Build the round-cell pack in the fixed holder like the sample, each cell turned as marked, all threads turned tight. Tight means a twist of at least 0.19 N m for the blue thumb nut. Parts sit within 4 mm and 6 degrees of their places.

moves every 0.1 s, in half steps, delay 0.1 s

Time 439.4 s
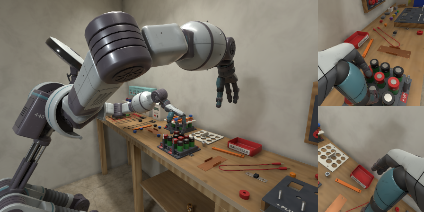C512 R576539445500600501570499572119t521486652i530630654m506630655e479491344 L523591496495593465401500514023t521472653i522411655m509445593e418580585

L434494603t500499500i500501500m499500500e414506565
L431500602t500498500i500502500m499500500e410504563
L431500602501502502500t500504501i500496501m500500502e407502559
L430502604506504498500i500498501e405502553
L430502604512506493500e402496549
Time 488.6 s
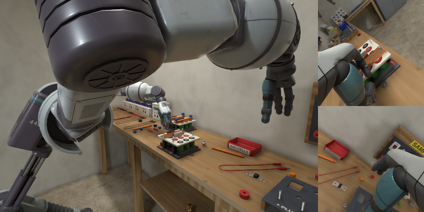C512 R594539386500600501578499562119t521486652i530630654m506630655e485490299 L507594521508600495467508594004t524460633i526423635m509445593e396539591

L441536595517576503500e504512499
L439538597520576503500e504506499
L440538598520576503500e506500498
L441540595520574503500e500498500
L443538591520570503500e496496501
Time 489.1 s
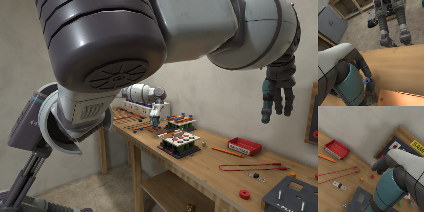C512 R594539386500600501578499562119t521486652i530630654m506630655e485490299 L489604550509599506542491590004t524460633i526423635m509445593e393542592

L450534577518558504500e490498503
L466522555512542503500e496496501
L481516531510526503500
L493506515
hold
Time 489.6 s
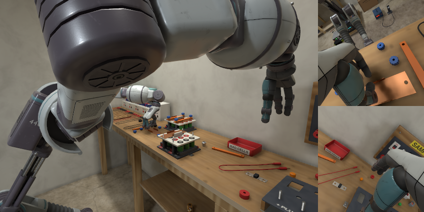C512 R594539386500600501578500562119t521486652i530630654m506630655e485490299 L481610563511599511570484570004t524460633i526423635m509445593e391542592

hold
hold
L499506498
L500516497
L500526497
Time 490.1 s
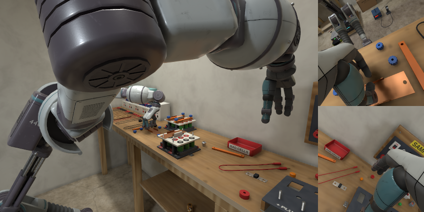C512 R594539386500600501578500562119t521486652i530630654m506630655e485490299 L481611563511599512570484570004t524460633i526423635m509445593e391542592

L500530497499500498500
L500526500
L500516500t500499500i500502500
L500508500t500495500i501505500
L500504500
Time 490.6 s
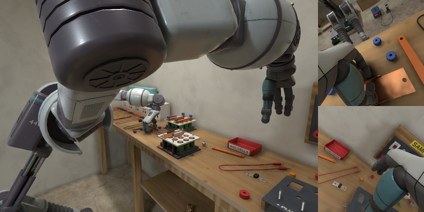C512 R594539386500600501578500562119t521486652i530630654m506630655e485490299 L481617562511599512570484570003t524459633i527424635m509445593e391546592

Lt500496500i501505500
Lt500497500i500505500
Lt500497500
Lt500496500i500504501
Lt500500499i500499500
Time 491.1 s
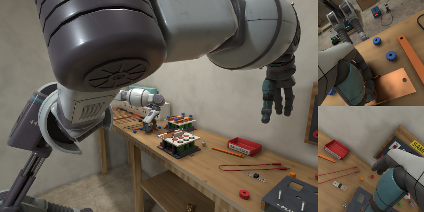C512 R594539386500600501578500562119t521486652i530630654m506630655e485490299 L481617562511599512570484570000t524453634i527432636m509445593e391546592

Lt500498498i500502499m500500499
Lt501495497i501505497m500501496
Lt501492496i501507496
L500500500m500500496
L502492499i501507496m500500496
L504478495500498500500m500500496e503484500
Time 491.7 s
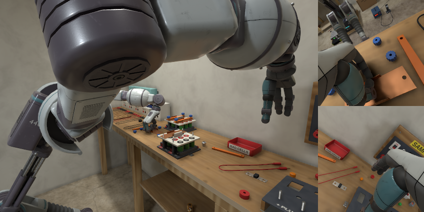C512 R594539386500600501578500562119t521486652i530630654m506630655e485490299 L481617562511599512570484570000t524451632i528433635m509446588e391546592

L513458483498488501500m500500496e509478498
L521444467497478500500m500500496e509478498
L535438447497468500500e521478495
L547442429494460499500m500500496e531482492
L556446417493454500500e537486490
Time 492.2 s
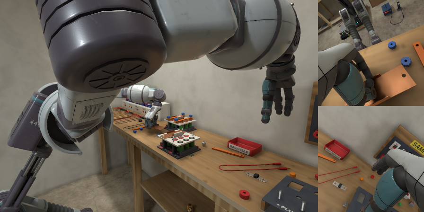C512 R594539386500600501578500562119t521486652i530630654m506630655e485490299 L487605553509599512555486582000t525451632i528433635m509446582e396540591

L558458410493454500500e539488489
L561464408492454499500i502507496m500499498e541490488
L562466405493454498500e538488487
L560470406493452498500e541486485
L562470405493452498500e537486486
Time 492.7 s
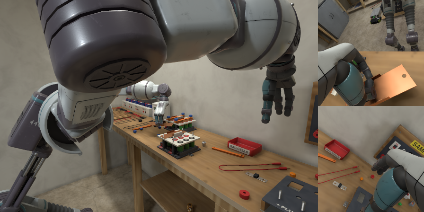C512 R594539386500600501578500562119t521486652i530630654m506630655e485490299 L503594529504600509515491598000t525451632i529433635m509445579e408536587

L562476405492454499500e540484483
L563478404492454499500e545482480
L563480404493454498500e542478479
L562482402494454495500e542472476
L562484402492452496500e547468473
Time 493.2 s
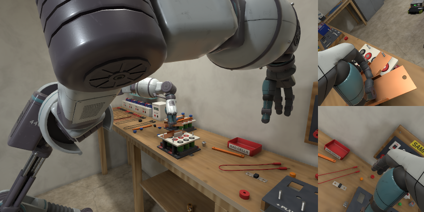C512 R594539386500600501578500562119t521486652i530630654m506630655e485490299 L518589506500600505476496597000t525451632i529433635m509445578e418532582

Re500502500 L562486405493452498500e551462468
L557498409493456498500e550460463
L556496417494460495500e549452459
L538510437495468496500
L526506458498480497500
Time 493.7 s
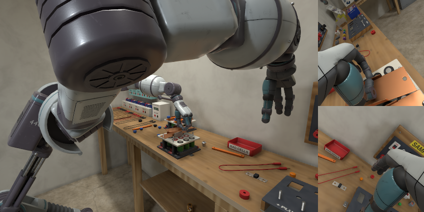C512 R594539386500600501578500562119t521486652i530630654m506630655e485491299 L535587479500600499437501577000t524451632i529434635m509445578e434520571

L514504482498490497500
hold
hold
L498498501
hold
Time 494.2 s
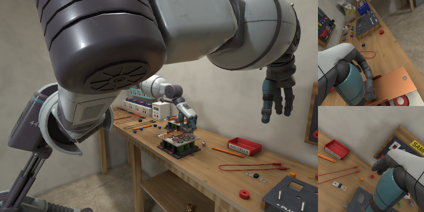C512 R594539386500600501578500562119t521486652i530630654m506630655e485491299 L538587475502600497432503573000t524451632i529434635m509445578e436519570

L499502498502500499500
L500506500503502498500
L498510501503504498500
L497514500505504496500
L497512500
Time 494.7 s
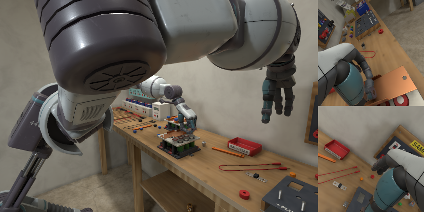C512 R594539386500600501578500562119t521486652i530630654m506630655e485491299 L537589475503600499433503574000t524451632i529434635m509445578e436519570

L499508498503502498500
L500504500t501494498i500507496
hold
hold
hold
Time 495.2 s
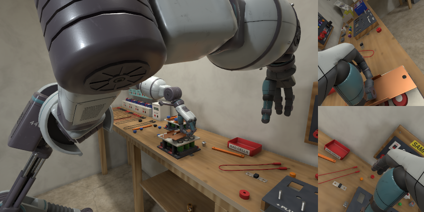C512 R594539386500600501578500562119t521486652i530630654m506630655e485491299 L537591475505600501434503575000t524451633i528433635m509445578e436520570

L498498501500502503500
hold
L500500500498504504500
L502500499496508505500e506510498
L502500499496506505500
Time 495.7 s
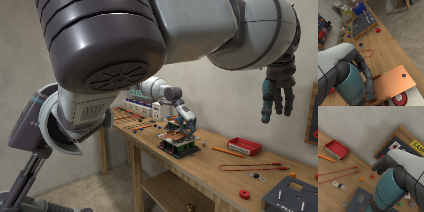C512 R594539386500600501578500562119t521486652i530630654m506630655e485491299 L537591475504600500435502576000t524451633i528433635m509445578e436521570

L500498500498504504500
hold
L500498500
hold
hold
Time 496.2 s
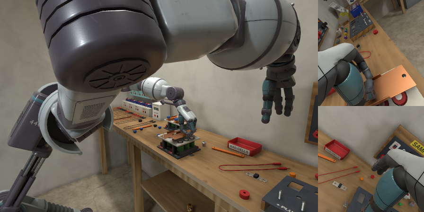C512 R594539386500600501578500562119t521486652i530630654m506630655e485490299 L537591475501600498438502578000t524451633i528433635m509445578e437523569

hold
L500498500501502502500
L499498498501504502500
L500500497502504503500
hold
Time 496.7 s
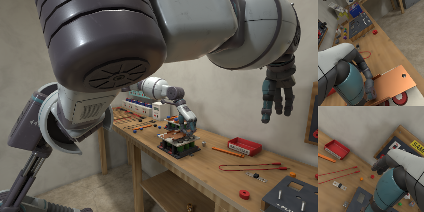C512 R594539386500600501578500562119t521486652i530630654m506630655e485490299 L537591475500600499439501580000t524451633i528433635m509445578e438523569

L502498499501502502500
hold
hold
hold
hold
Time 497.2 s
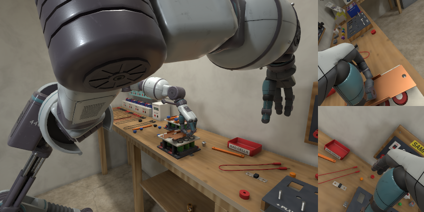C512 R594539386500600501578500562119t521486652i530630654m506630655e485490299 L537591475499600499440500580000t524451633i528433635m509445578e438523568

L500500500
L498502501501502502500
L498506501
L500508500
L500510500
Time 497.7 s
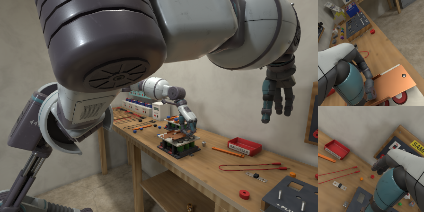C512 R594539386500600501578500562119t521486652i530630654m506630655e485490299 L537592475498600500441499581000t524451633i528433635m509445578e439524568

L500508500
hold
L500502500
hold
hold
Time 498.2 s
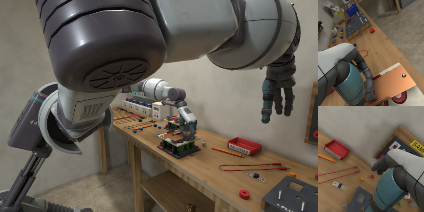C512 R594539386500600501578500562119t521486652i530630654m506630655e485490299 L537594475498600500441499581000t524451633i528433635m509445578e439525568

hold
L500502500
L499506498
L497512500
L498514501
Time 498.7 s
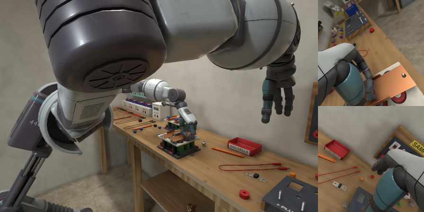C512 R594539386500600501578500562119t521486652i530630654m506630655e485490299 L537595475498600500441499581000t524451633i528433635m509445578e439526568

L501514502
L500510500
hold
L500500500
hold
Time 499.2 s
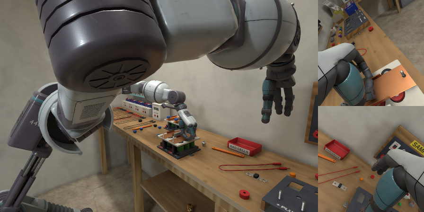C512 R594539386500600501578500562119t521486652i530630654m506630655e485490299 L537598475498600500441499581000t524451633i528433635m509445578e439527569

hold
Lt501495498i501506497
Lt500498499i500502499
Lt500501500i500499500
hold
Lt500501500i500499500
Lt500501500i500499500
Lt500503500i499497500
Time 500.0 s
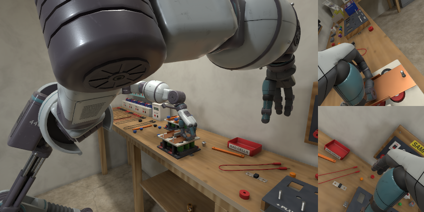C512 R594539386500600501578500562119t521486652i530630654m506630655e485490299 L537598475498600500441499581000t524453633i528432635m509445578e439527569

Lt500508501i499492500m500501504
Lt500507500m500501507
Lt500504500m500499509
Lt500502500m500500508
Lm499500507
Lt500502500
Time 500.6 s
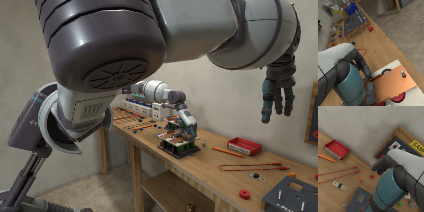C512 R594539386500600501578500562119t521486652i530630654m506630655e485490299 L537598475498600500441499581004t524459633i527424635m509445588e439527568

L500494500m500500503
L501484502499498498500t500504500i500498500e497484500
L510470503499488498500t500506500i499495500m500500501
L520464503500476500500t500506500i499493500
L540472503500458500500i499495500
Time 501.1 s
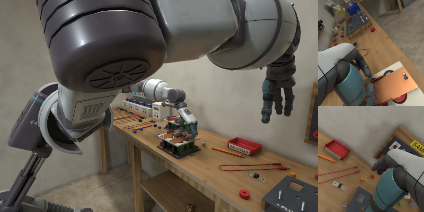C512 R594539387500600501578500562119t521486652i530630654m506630655e485490299 L538593476498600500436499577010t524464633i526421635m509446593e439521568

L558484505500440497500
L566498506500434497500e528420450
L566508506500434497500e536454451
L569516506503430498500e544518465
L573524508504426495500e553536461
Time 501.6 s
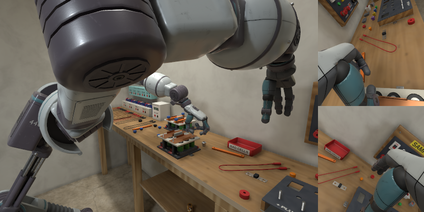C512 R594539386500600501578500562119t521486652i530630654m506630655e485490299 L552591477499600499408499538015t524467633i526417635m508446593e444508559

L576530509504424495500e562516439
L576530506504424495500e566504424
L571536502504422495500e570516416
L566542502505422496500e571550418
Re499500498 L557550503505426496500e568592428
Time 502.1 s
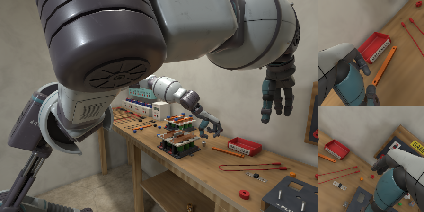C512 R594539386500600501578500562119t521486652i530630654m506630655e485490299 L572598479501600500405501469015t524467633i526417635m508446593e460515543

L547556503505430496500e559618432
L531550502505442496500e545612440
L516538498503460498500e526588458
L506522498503478498500e514550475
hold
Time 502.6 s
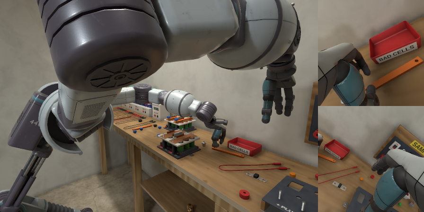C512 R594539386500600501578500562119t521486652i530630654m506630655e485490299 L583611480502600502437503422015t524467633i526417635m508446593e474542527

hold
hold
hold
L500502500
hold
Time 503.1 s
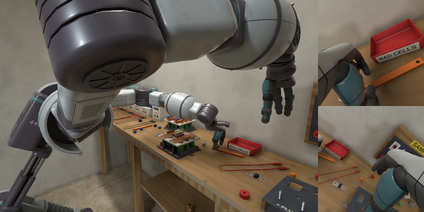C512 R594539386500600501578500562119t521486652i530630654m506630655e485490299 L583612480503600503439504421015t524467633i526417635m508446593e474542526

L500502500
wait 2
L500508500e498512501
L500516500e498528501
L498524501500500497500e496544505
L498530501e497554502
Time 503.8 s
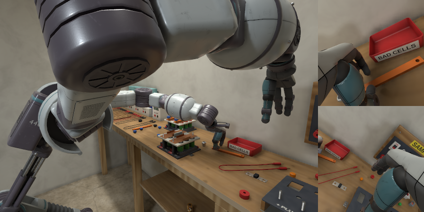C512 R594539386500600501578499562119t521486652i530630654m506630655e485490299 L583613480503600503439504421015t524467633i526417635m508446593e474545526

L500526500e497546500
L500518500t500499500i500502500e499532498
L500510500t500496500i501505500e500518497
Lt500496501
Li500505500
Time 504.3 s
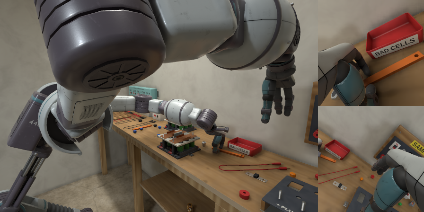C512 R594539386500600501578499562119t521486652i530630654m506630655e485490299 L583618480504600504439505421012t524465632i526420635m508446593e473555527

Li500504500
Lt500498501i500504501
Lt500498501i500504501
Lt500497501i500505501
Lt500497500i500505500
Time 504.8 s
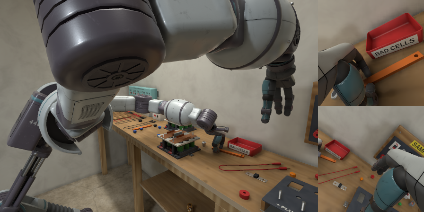C512 R594539386500600501578499562119t521486652i530630654m506630655e485490299 L583618480504600503439505421006t524463633i527425635m508446593e473555527

Lt500499499i500502499
Lt501493497i501506496m500500497
Lt501488495i502511494m500501496
L500500500t502487495i502512494
L500488500500502500500t502486495i502513494m500500496
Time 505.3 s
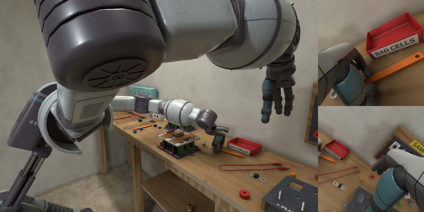C512 R594539386500600501578499562119t521486652i530630654m506630655e485490299 L583618480504600504439505421003t524461632i527427634m508446590e473555527

L497470502500512500500m500500496
L492454503500524500500i503514493m500500496
L485448503500536500500m500500496e473464554
L479448505498548501500
L472452508498554501500t502486494m500500496
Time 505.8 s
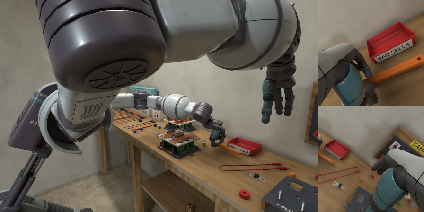C512 R594539386500600501578499562119t521486652i530630654m506630655e485490299 L580607481505600503420505440003t524460632i528428635m508446583e468548537

L467456509497554502500
L462460508497554502500m500499497e449482569
L457462509496556501500e446482569
L455464510496556501500
L454466511497556502500m500499499
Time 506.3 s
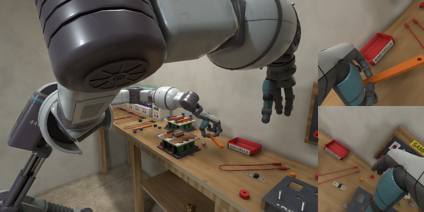C512 R594539386500600501578499562119t521486652i530630654m506630655e485490298 L571597482504600500402504481003t524460632i528428635m508445580e458544552

L454468511495556504500
L453472510494556502500e453500544
L450474509496556501500e454500541
L450476509497556502500e459506535
L448482511495556504500e466518528
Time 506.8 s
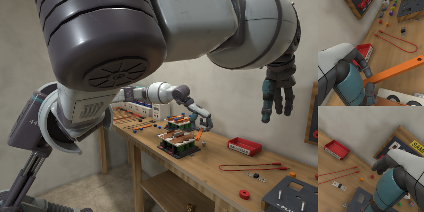C512 R594539386500600501578499562119t521486652i530630654m506630655e485490298 L556589485502600497407503537004t524460632i528428635m508444579e442544567

L449484512495554504500e471520524
L453492510497552502500e477526517
L456500508497550502500e483532510
L468502506497538502500e491524504
L479510505498526504500e500516500
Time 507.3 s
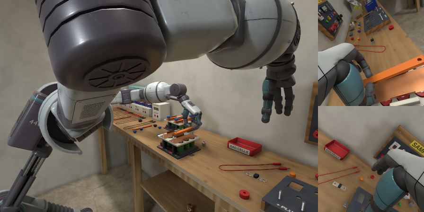C512 R594539386500600501578499562119t521486652i530630654m506630655e485490298 L544587488500600495432504574004t524460632i528428635m508444579e436550572

L491506502e502510499
L497502500498504501500t503486494e502504499
Le502500499
L500500500
hold
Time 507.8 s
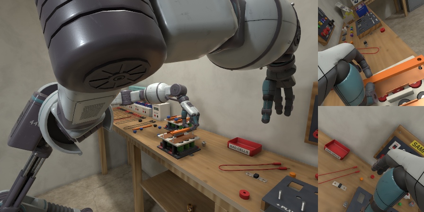C512 R594539386500600501578500562119t521486652i530630654m506630655e485490299 L543588488499600494437504577004t524460633i528428635m508444579e436551572

hold
L499504498
L499508498498496501500
L498514497497494500500
L498516497498494497500
L499514498498496497500
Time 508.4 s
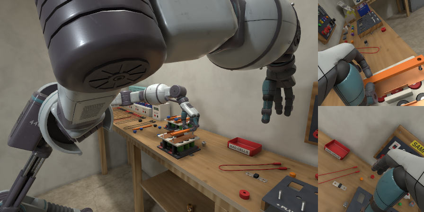C512 R594539386500600501578500562119t521486652i530630654m506630655e485490299 L543590487499600493435505576004t524460633i528428635m508444579e436553572

L499508498498496497500
hold
L500502500
hold
hold
Lt504486494
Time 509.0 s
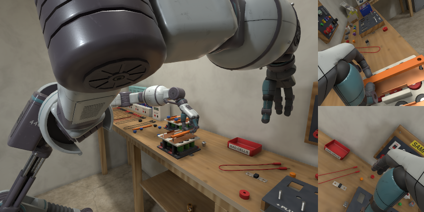C512 R594539386500600501578500562119t521486652i530630654m506630655e485490299 L543592487501600492433507574004t524460633i528428635m508444579e434555573

hold
L500498500
hold
L500498500
hold
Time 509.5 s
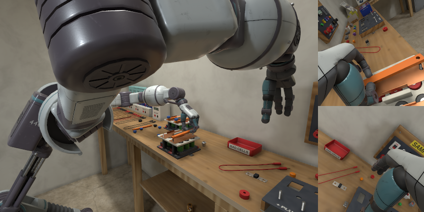C512 R594539386500600501578500562119t521486652i530630654m506630655e485490299 L543591487501600492433507574004t525461633i528428635m508444579e434555573

hold
hold
L500500500498502501500
L500500500500506503500
L500500500500506503500
L500500500498506501500
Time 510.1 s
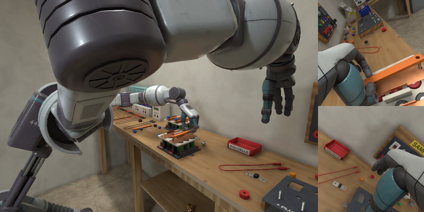C512 R594539386500600501578500562119t521486652i530630654m506630655e485490299 L543591487500600491435507576004t525461633i528428635m508444579e435555572

L500500500500504500500
L500500500
hold
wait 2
L501502502501502502500
L501504502
